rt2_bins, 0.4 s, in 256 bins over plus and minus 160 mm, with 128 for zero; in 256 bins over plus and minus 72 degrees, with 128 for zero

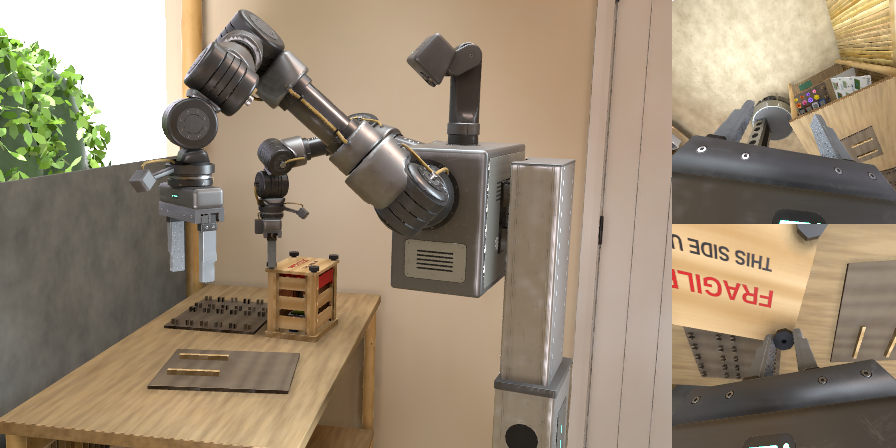R 624 -246 206, 0 0 -100, -52 85 0, 26. L 280 610 383, -1 0 -100, 89 -46 -1, 80. Base. Camera -362 1524 618, 41 -90 -15, -91 -41 2

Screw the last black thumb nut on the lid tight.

0 128 128 128 128 128 98 255 128 128 128 128 128 128 70 128 128 128
